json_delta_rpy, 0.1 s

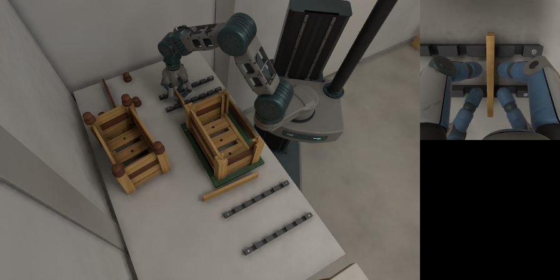R 37 -519 46, 0 1 -100, -15 -99 -1, 38, tips 0 -29 157, 29 0 158, 0 29 158, -28 0 157. Base. Camera 809 -260 979, -51 -7 -86, -15 99 1

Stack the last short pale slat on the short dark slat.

{"arm": {"position": {"x": 0.0, "y": -0.5, "z": -0.8}}}
